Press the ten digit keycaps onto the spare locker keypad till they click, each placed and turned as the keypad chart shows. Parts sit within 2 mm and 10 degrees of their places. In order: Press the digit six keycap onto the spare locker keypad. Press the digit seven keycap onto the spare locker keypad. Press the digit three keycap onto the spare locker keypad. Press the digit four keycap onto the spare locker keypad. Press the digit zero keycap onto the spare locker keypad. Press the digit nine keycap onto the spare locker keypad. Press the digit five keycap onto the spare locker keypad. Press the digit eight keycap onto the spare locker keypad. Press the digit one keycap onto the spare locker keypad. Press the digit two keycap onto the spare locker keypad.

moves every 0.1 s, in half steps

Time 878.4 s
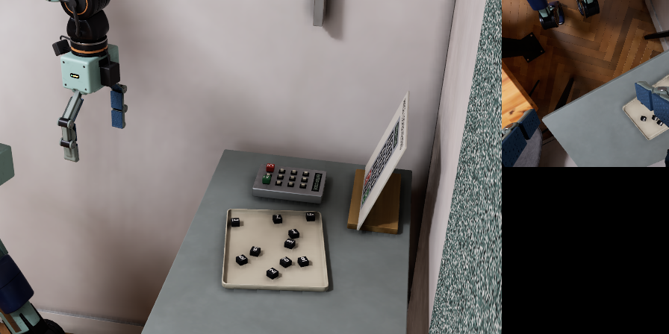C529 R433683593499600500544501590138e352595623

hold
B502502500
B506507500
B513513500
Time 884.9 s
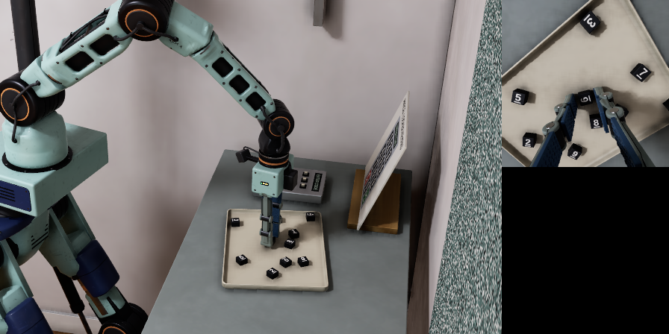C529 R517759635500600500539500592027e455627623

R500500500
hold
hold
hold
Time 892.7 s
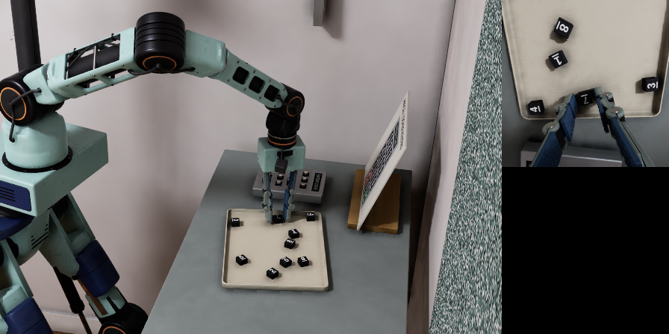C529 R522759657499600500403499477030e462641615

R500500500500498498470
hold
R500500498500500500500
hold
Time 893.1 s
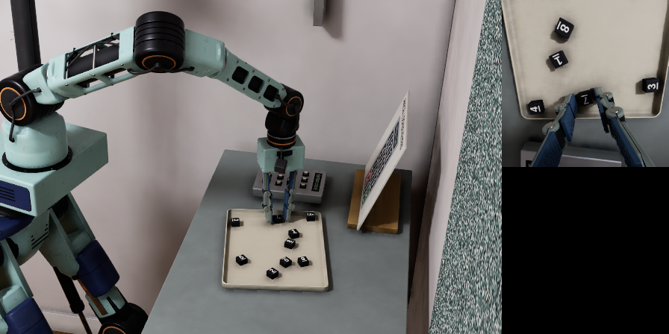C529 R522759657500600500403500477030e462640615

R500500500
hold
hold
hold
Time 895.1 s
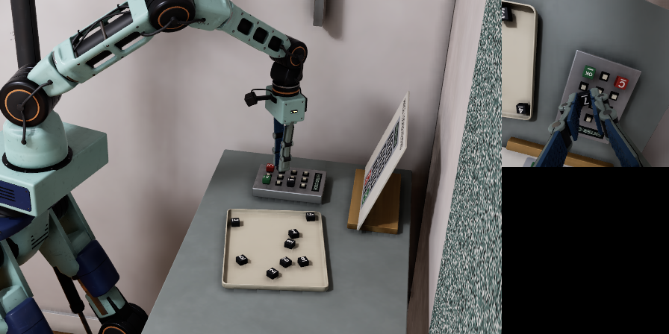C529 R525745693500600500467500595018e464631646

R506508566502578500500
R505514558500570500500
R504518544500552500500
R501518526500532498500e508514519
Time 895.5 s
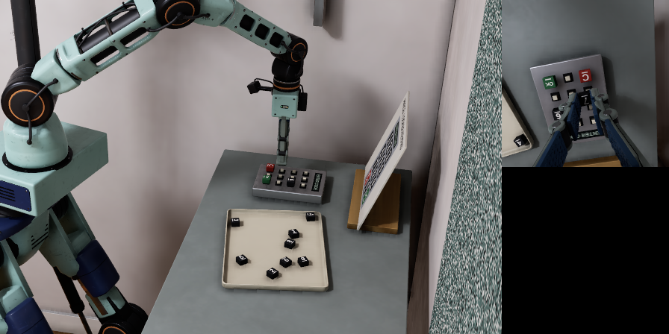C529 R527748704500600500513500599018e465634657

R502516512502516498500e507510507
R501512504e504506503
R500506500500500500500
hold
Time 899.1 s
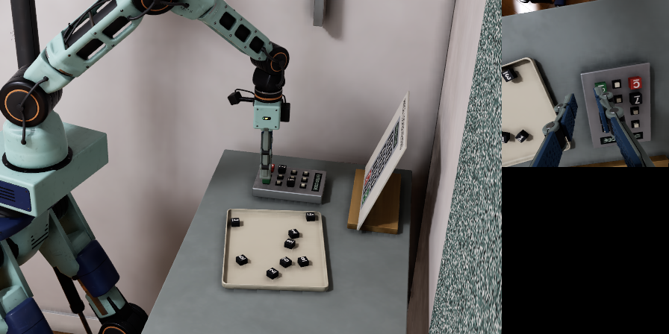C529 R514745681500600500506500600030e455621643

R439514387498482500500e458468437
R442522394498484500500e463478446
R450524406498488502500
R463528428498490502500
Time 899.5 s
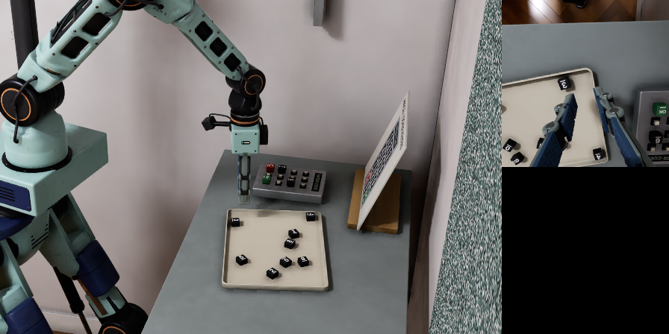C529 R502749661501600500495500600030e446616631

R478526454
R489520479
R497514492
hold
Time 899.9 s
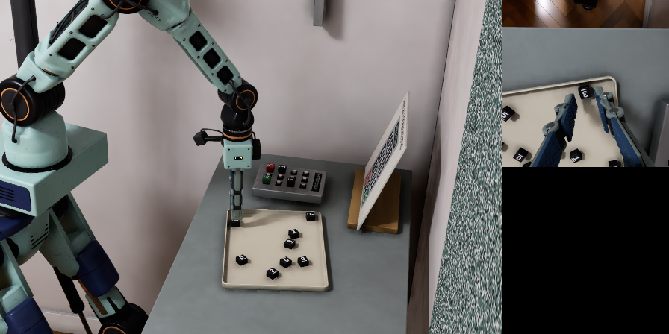C529 R498754653500600500491500600030e446616628

R500502500500498500500
hold
hold
R498510500
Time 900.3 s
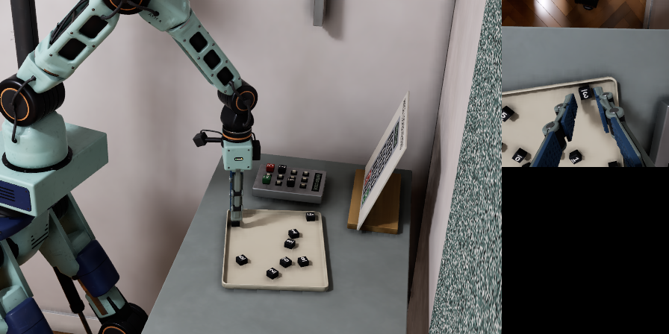C529 R498754653500600500490500600030e446616628

R498518500
R498522500
R500520500
R500514500
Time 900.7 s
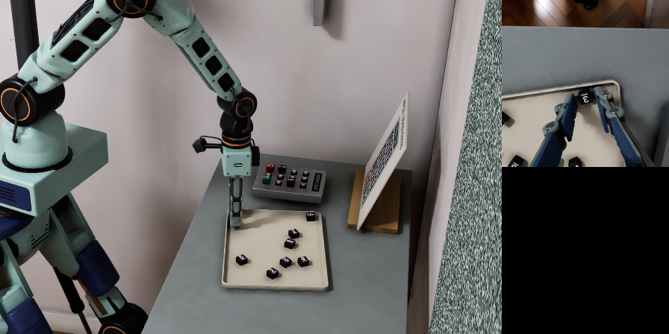C529 R498758653500600500490500600030e449619629

hold
hold
R500500500500502500470
hold
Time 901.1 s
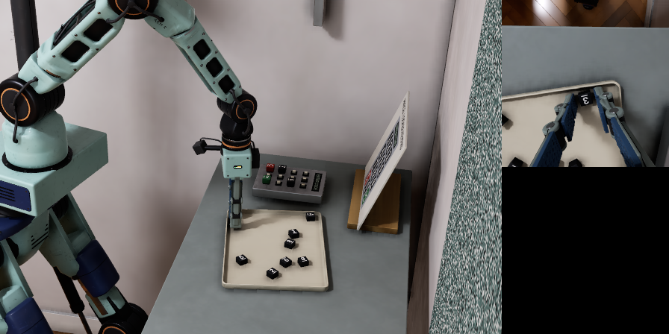C529 R498759653500600500491500600027e449619629

hold
hold
hold
hold
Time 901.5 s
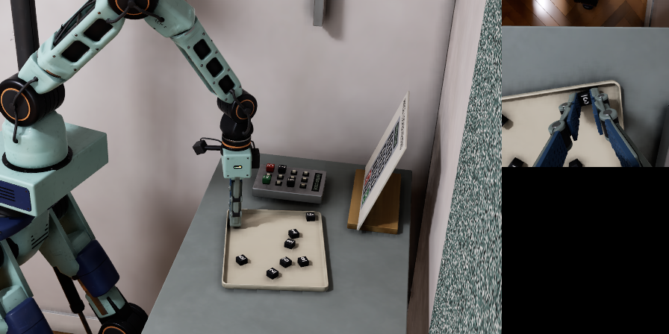C529 R498759653500600500491500600018e449619629

hold
hold
R500488500
R502474502
R509460509
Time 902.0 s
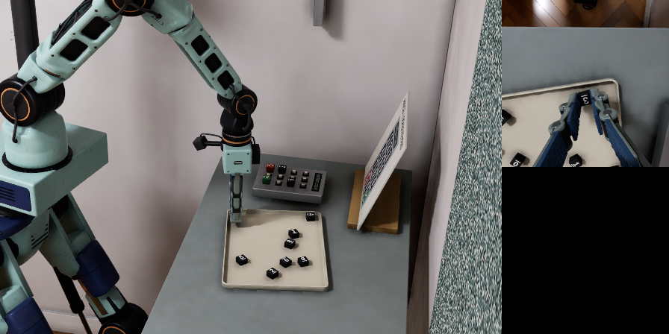C529 R498755653500600500491500600018e448618629

R523450519500504500500
R543446539500508502500
R561454555500512502500
R577470569500514500500
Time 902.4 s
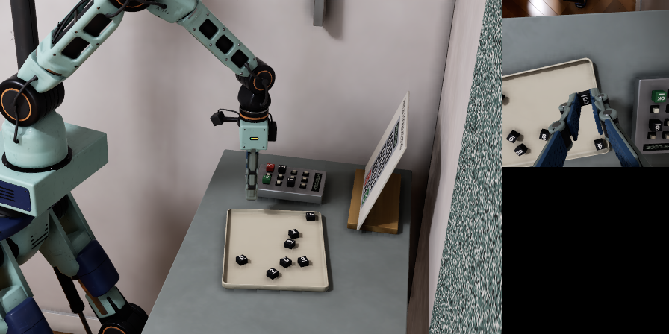C529 R509745662499600500498500600018e448617632

R586486576500516500500
R588498576500516500500e559552539
R590502575502518498500e558558541
R583508570502516498500e552560546
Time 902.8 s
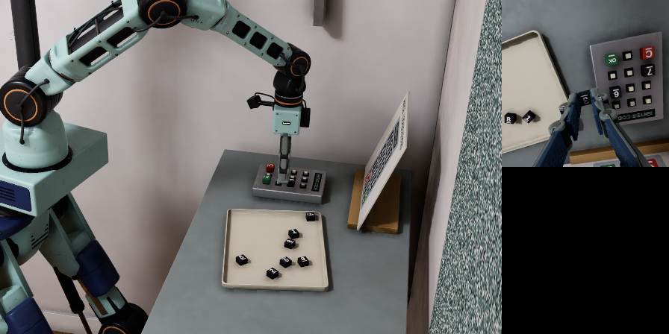C529 R528744678499600500511500599018e460628641

R573514563500514498500e546560547
R554520548500510498500
R536520530501506496500
R518516512
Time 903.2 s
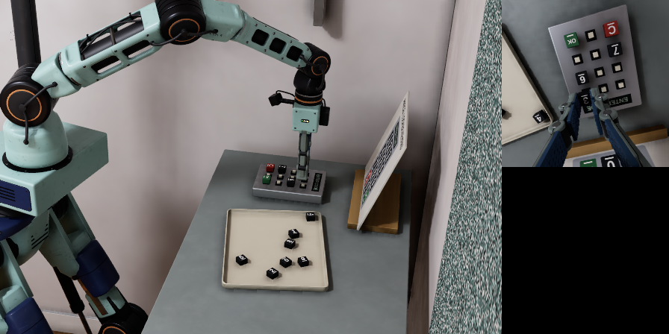C529 R539748687500600500517500599018e469639649

R506510501500502498500
R500506500
R500502500500500500500
hold
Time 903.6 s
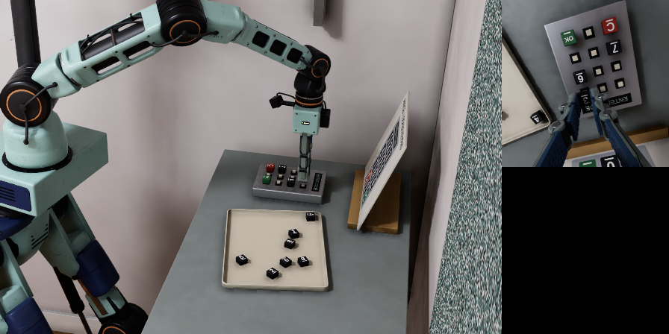C529 R539750687500600500518500598018e469640650

hold
R498506500
R498512500
R498516500
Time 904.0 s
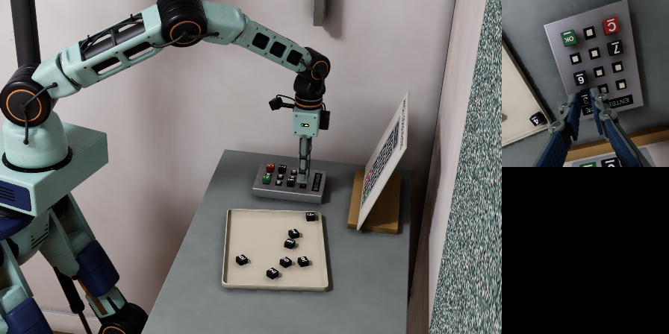C529 R539751687500600500518500598018e470640650

R500514502
R500512502
R500512500
R500512498
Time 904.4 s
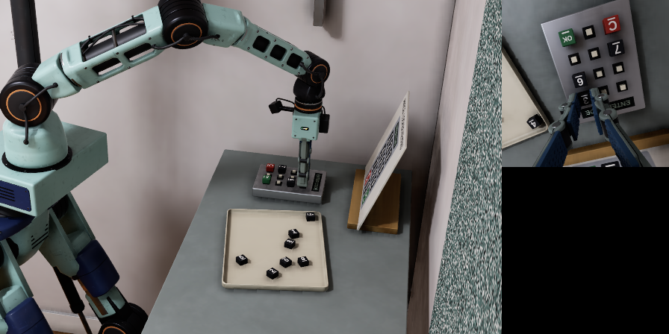C529 R539753688500600500518500598018e470642650

R500514498
hold
hold
R500506500
R500502500
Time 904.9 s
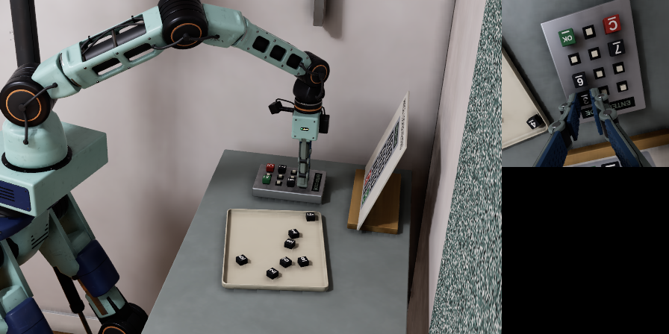C529 R539753688500600500518500598018e470642650

R500500500
hold
hold
R500500500500500500510
R500500500500500500508
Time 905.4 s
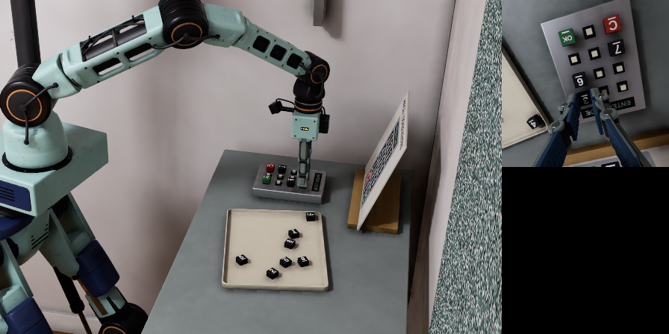C529 R539753688500600499518500598023e470642650

hold
hold
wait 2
R500490500
R499478496
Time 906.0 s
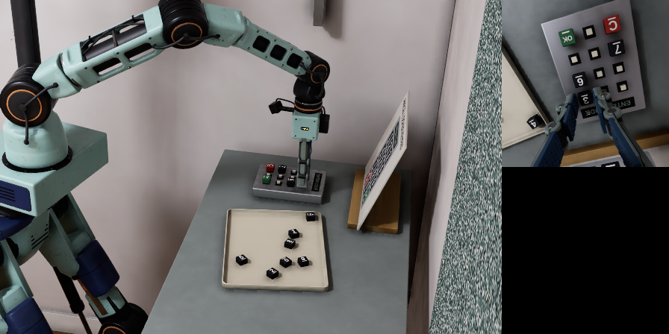C529 R539753688500600500518500598026e470641650

R500468486500496500500
R502466471500490500500
R507476447500484500500
R510492422500478500500
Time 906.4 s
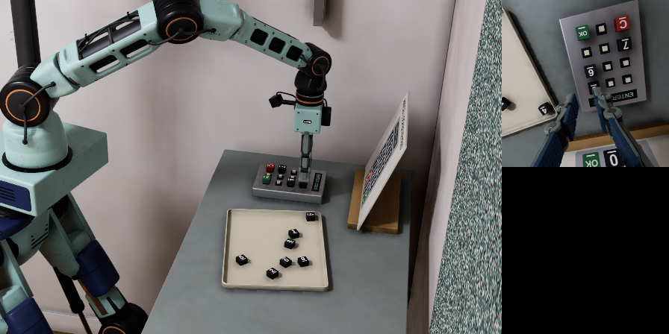C529 R539746681500600500511500599026e468638646

R511510408500474500500
R509522410500474500500
R508530433500480500500
R507532457500488500500
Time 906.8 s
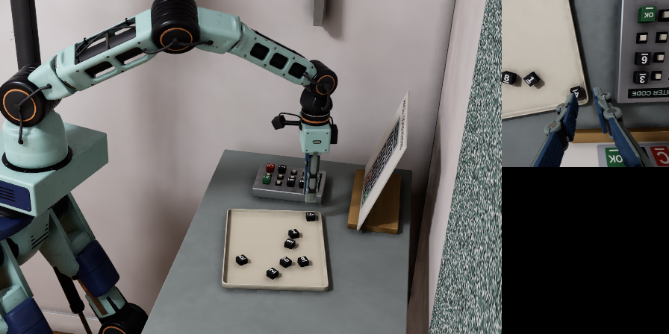C529 R541750663500600500493500600026e468639636

R503528479
R501520494
hold
hold
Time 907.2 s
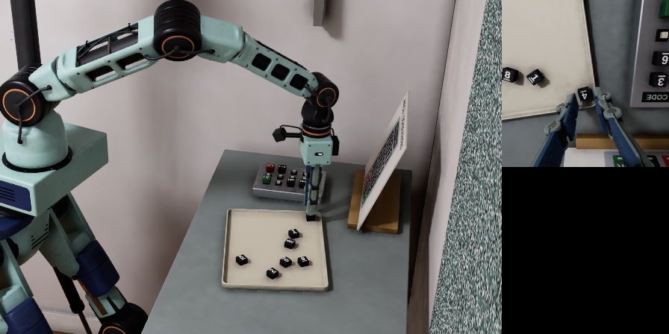C529 R542755661500600500491500600026e469642634

R500500500
hold
R500502500
R500508498500498500500
R500516498
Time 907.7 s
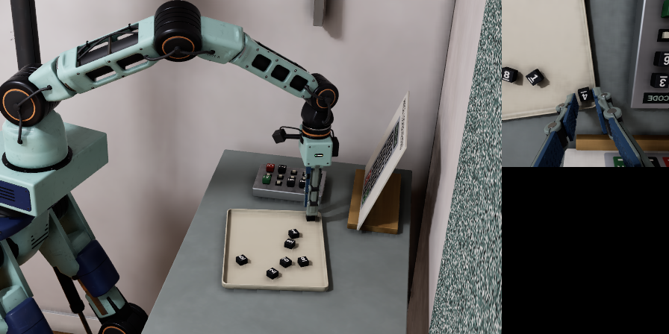C529 R542755661500600500490500600026e469642634

R500520498
R500518500
R500512500
hold
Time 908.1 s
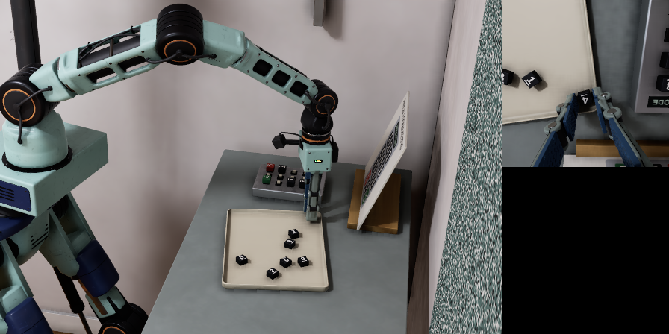C529 R541759660500600500490500599026e470644634

hold
R502504498500500500474
hold
R500504498
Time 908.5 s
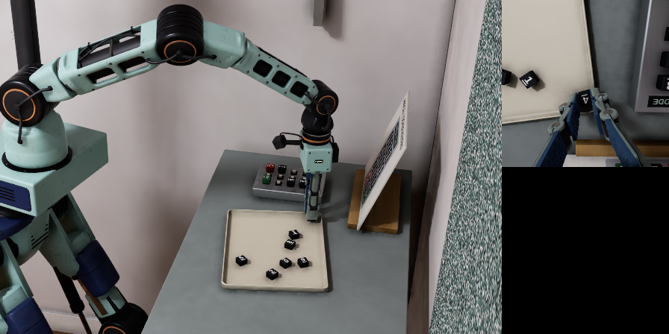C529 R542759660500600500490500599019e470644634

hold
hold
hold
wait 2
R500490500e497498494
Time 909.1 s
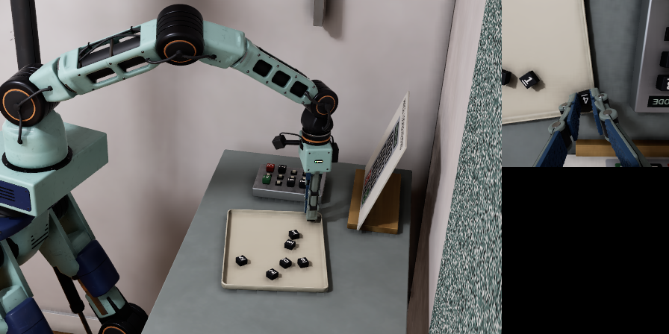C529 R542759660500600500490500599018e470644634

R498476502
R496458515500502500500
R494448531500506500500
R490446562500512502500
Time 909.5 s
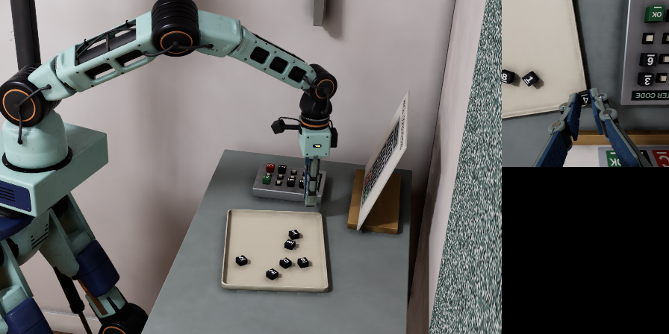C529 R541750665500600500493500600018e468640635

R483452589500516502500
R480470611498520500500
R477488618500522500500
R480504613500520500500
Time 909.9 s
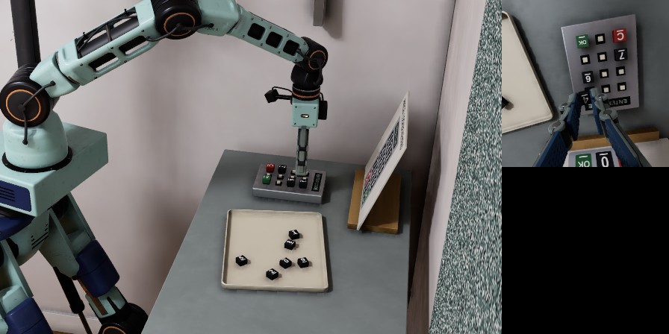C529 R536744689500600500508500600018e467636648

R483512601502518500500
R486520578502514500500
R490520550502508500500
R497516523502504500500e507512507
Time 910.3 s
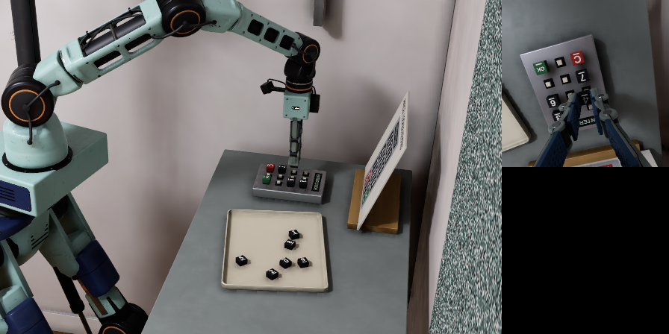C529 R534748703500600500517500599018e468639659

R499512506e506508497
Re504504498
hold
hold
R502506498
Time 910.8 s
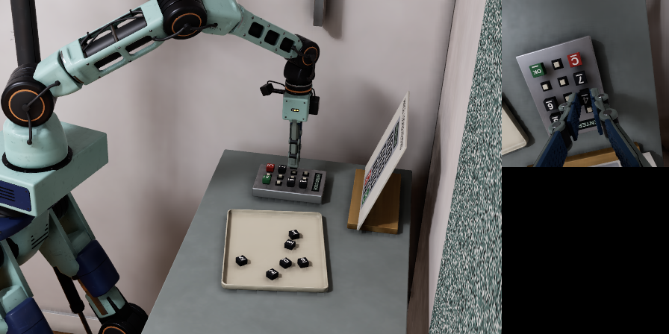C529 R534749704500600501517499598018e469640658

R502512500498500500500
R500514500
R500512500
R500512500
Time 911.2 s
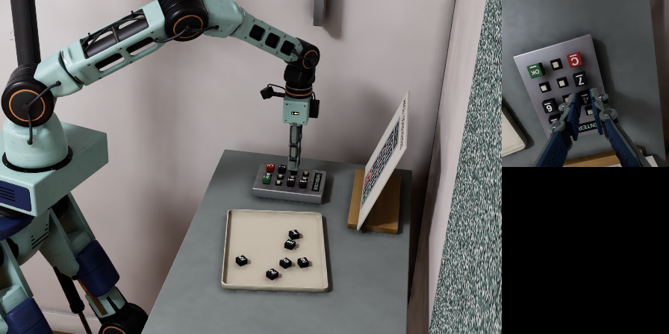C529 R534752704500600500517500598018e469641659

R500512500
R500512500
R500514500
hold
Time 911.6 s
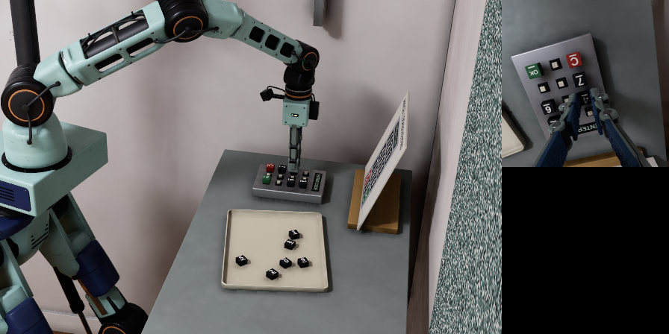C529 R534753704500600500517500598018e470642659

hold
R500508500
R500502500
R500500500
hold
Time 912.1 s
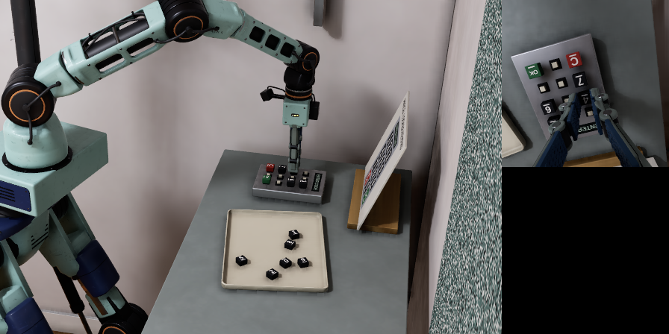C529 R534753704500600500517500598018e470641659

hold
R500500500500500500510
R500500500500500500508
hold
hold
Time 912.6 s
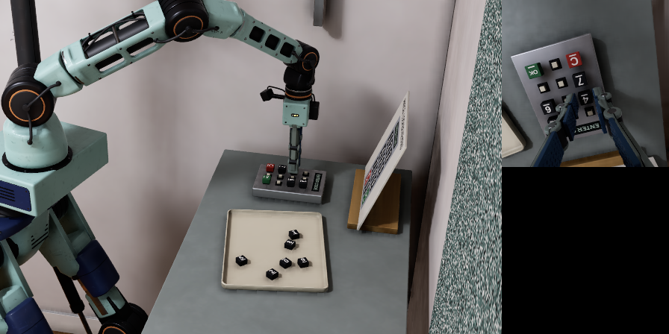C529 R534753704500600500517500598026e469641659

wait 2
R500490500
R499480496500498500504
R498470484500496500500
R496468466500492500500
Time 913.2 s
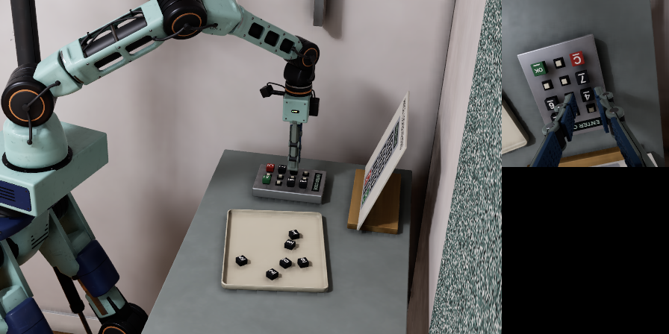C529 R534749702500600500516500599030e468639658

R494476436500482500500
R492488406500472500500
R491496382500466502500e484476417
R488498373500464502500e481480412
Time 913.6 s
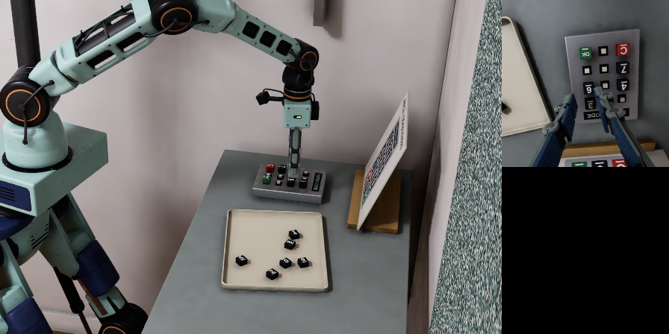C529 R532745684500600500497500600030e465633645

R487500369500464500500e477484414
R487500369500464500500
R487500367498462500500
R489502366498462500500
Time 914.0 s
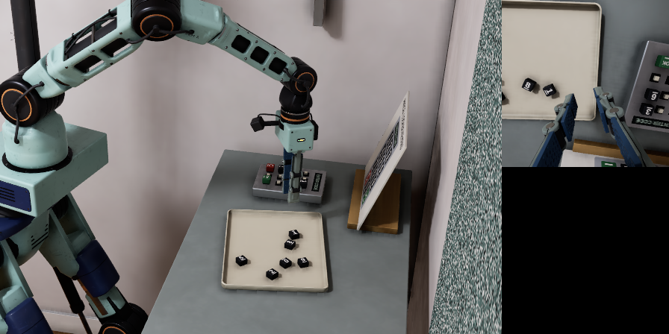C529 R529745655500600500470500595030e459629627

R487508369500462502500
R488514371500464500500
R488522376498466500500e479518430
R490526392498470500500
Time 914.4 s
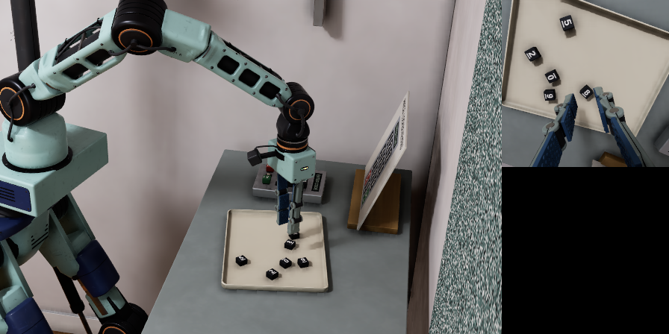C529 R526748627500600500445500584030e453631611

R494528420498478500500
R496524450498486500500
R497518478498492500500
R499514492
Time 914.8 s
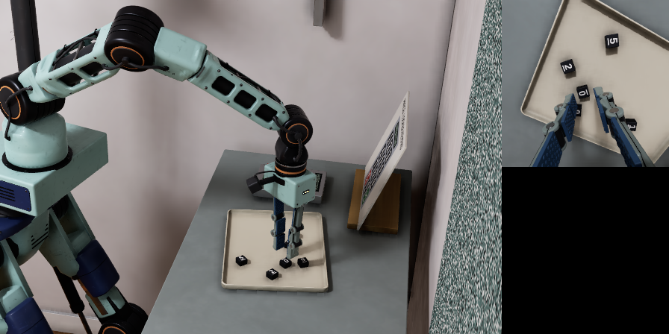C529 R525753615500600500435500576030e452635604

hold
hold
hold
R502510498
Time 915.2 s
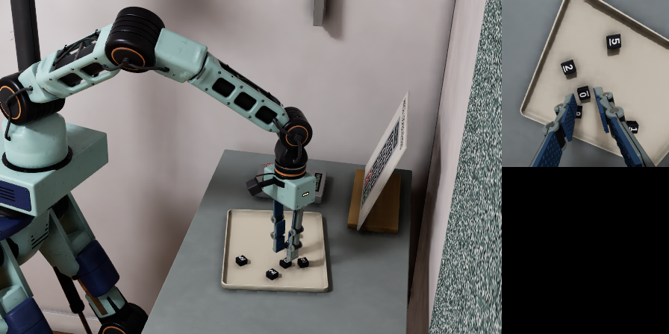C529 R525754615500600500435500576030e452635604

R502520498500502500500
R502524498
R500520498
R500512500
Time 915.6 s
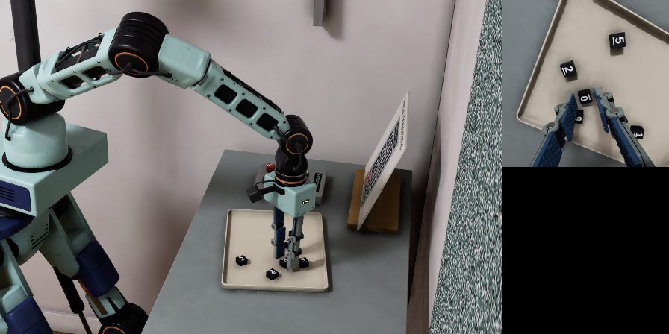C529 R525759614500600500436500576030e454638604

R500506500
hold
hold
R500500500500500500470
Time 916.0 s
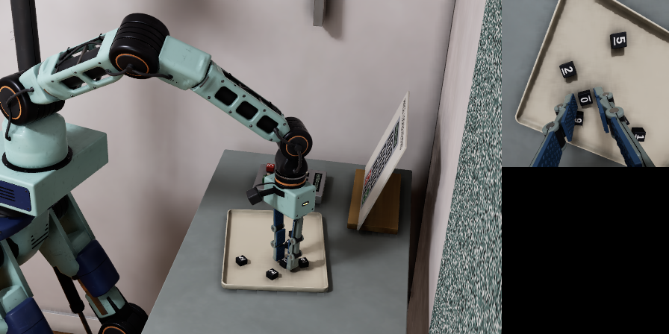C529 R525759614500600500436500576030e454638604

hold
hold
hold
hold
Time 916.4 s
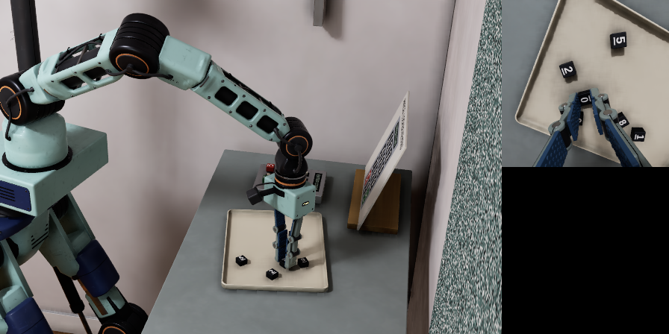C529 R525759615500600500436500576018e454638604

hold
hold
hold
R500488500
R500474502
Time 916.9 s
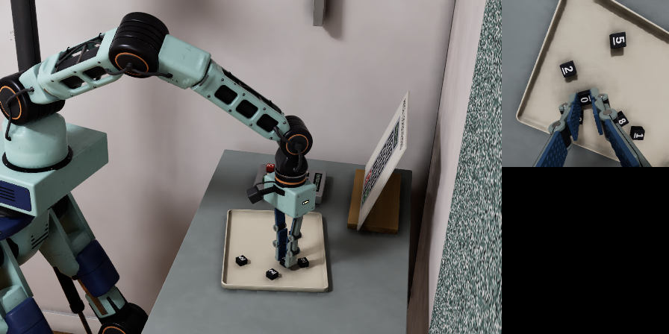C529 R525758615500600500436500576018e454638604

R498458514500496500500
R496450533500492500500
R494448563500486500500
R493454590500480500500e496472529
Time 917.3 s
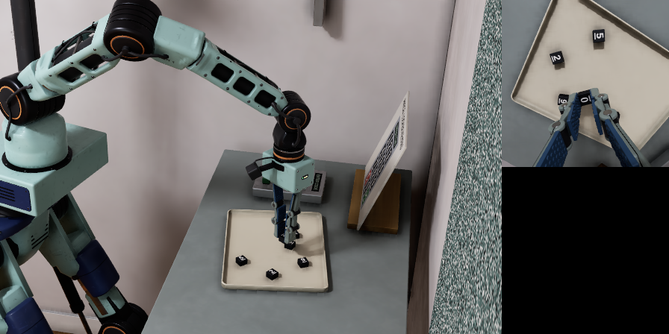C529 R524747624501600500430501571018e451631608

R490470610500474502500
R489484622500470502500
R489496624500470500500
R488500627502470500500
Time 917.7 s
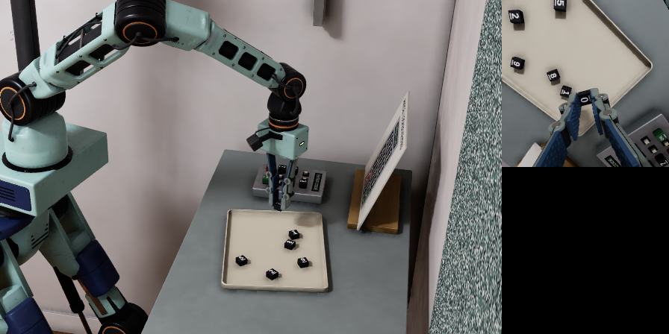C529 R522744651500600499416500554018e453628617

R489500624502470500500
R489500624502470500500
R488502625500472500500e529514553
R488504625500472500500
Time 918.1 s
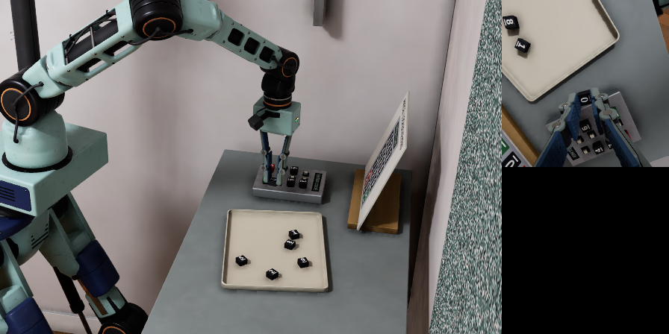C529 R520745678500600499406500535018e459629629

R490508616502472500500
R491514602502476500500
R493518573502484500500
R496520547502488500500
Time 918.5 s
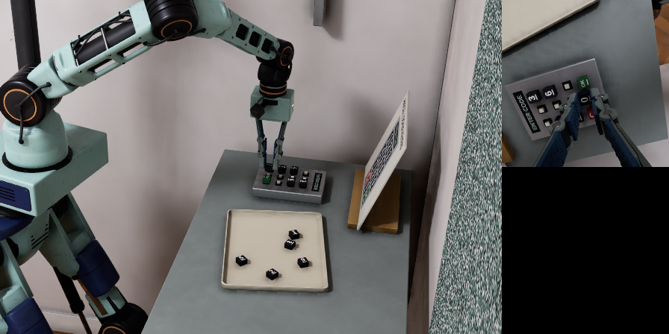C529 R518747696500600500402500520018e465634640

R501516520
R499512506
R500506500500500500500
R500500500
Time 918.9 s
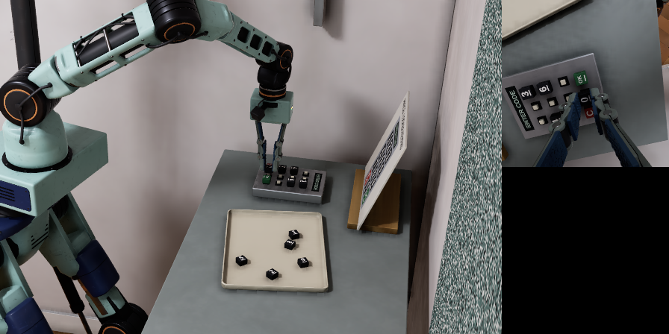C529 R518750699500600500402500517018e466636642

hold
hold
R500506500
R498512502
